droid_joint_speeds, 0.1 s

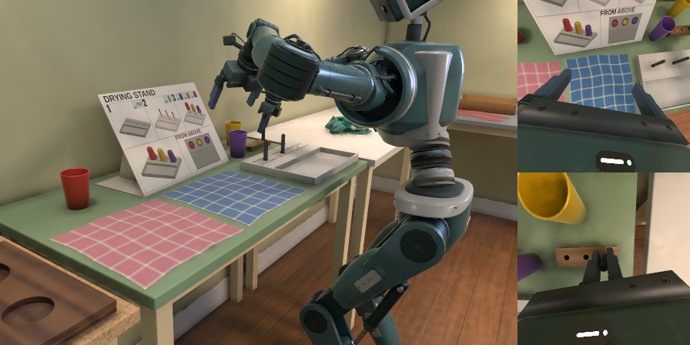R joints 98 35 -118 68 -82 52 22, 641 -262 66, 33 6 -94, 17 -98 0, 13. L joints 151 81 -130 135 -89 69 35, 401 268 263, 55 -20 -81, -34 -94 -1, 110. Torso joints 354. Base. Camera -258 1165 436, 51 -80 -31, -84 -54 3

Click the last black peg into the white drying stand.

[0.32, 0.09, -0.06, 0.20, 0.11, 0.19, 0.03, 1.00, 0.01, 0.02, 0.01, 0.01, 0.00, 0.01, 0.00, 0.00, -0.001, 0.000, 0.000, 0.00]
